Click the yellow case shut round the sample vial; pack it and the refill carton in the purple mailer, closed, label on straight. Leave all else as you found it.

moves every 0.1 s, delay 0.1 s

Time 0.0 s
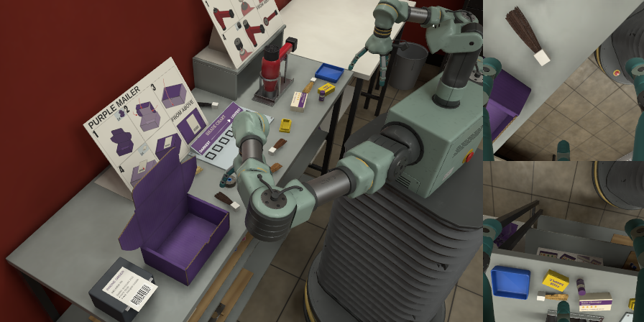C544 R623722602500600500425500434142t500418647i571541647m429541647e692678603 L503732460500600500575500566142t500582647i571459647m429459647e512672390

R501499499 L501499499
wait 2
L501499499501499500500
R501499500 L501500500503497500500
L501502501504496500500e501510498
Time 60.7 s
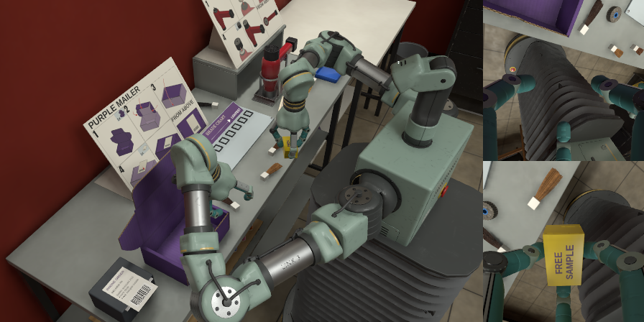C544 R533713485501600500588499453044t500471647i525515647m472516647e566667545 L489699425528590534461478589072t500543646i538478647m462478647e487683346

B499511506
B499511506
B499511506
B499510505
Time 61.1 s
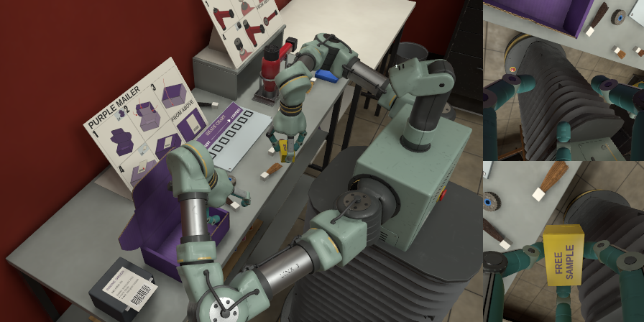C544 R530713481501600500589499454044t500471647i525515647m472516647e562667541 L487699419527590535459478589072t500543646i538478647m462478647e486683341

B499510505
B499509504
B499508504
B499506503
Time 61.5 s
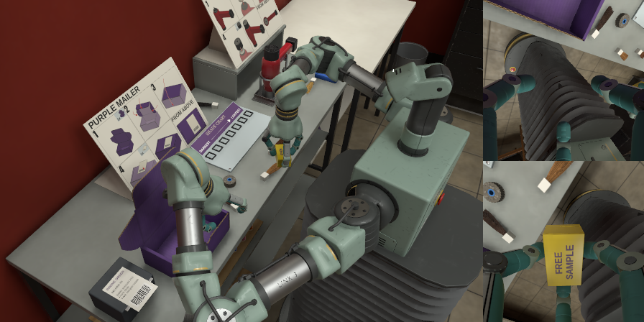C544 R528713476501600500589499455044t500471647i525515647m472516647e558667537 L485699414527590535458478588072t500543646i538478647m462478647e485683336

B499504502
B500502501
hold
B500501501
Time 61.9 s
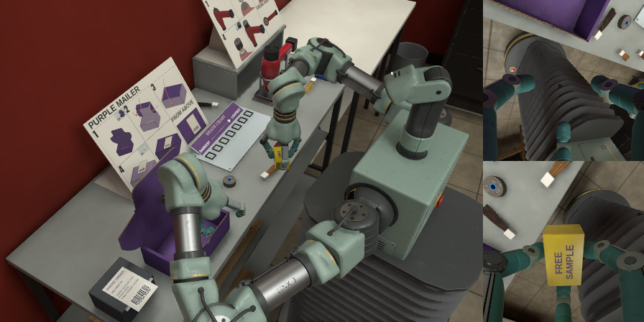C544 R527713475501600500590499456044t500471647i525515647m472516647e557667536 L485699412526590535458478588072t500543646i538478647m462478647e485683335

B500503502
B500505502
B499506503
B499507504
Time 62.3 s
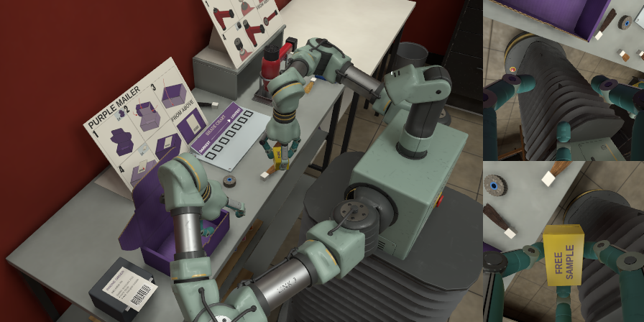C544 R526713473501600500590499456044t500471647i525515647m472516647e556667534 L484698411526590535457478588072t500543646i538478647m462478647e485683333

B499509505
B499510505
B499510505
B499510505
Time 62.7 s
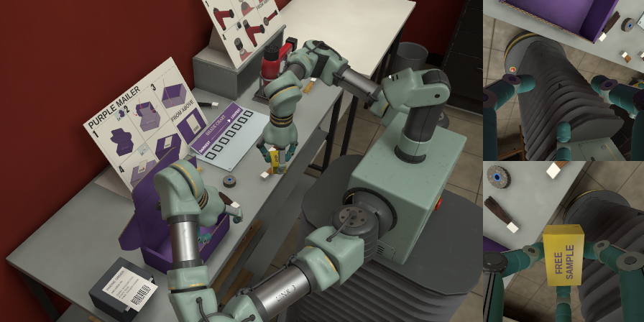C544 R523713469501600500590499457044t500471647i525515647m472516647e552667530 L483699407526590536456478587072t500543646i538478647m462478647e484683328

B499511505
B499512506
B499511506
B499510505
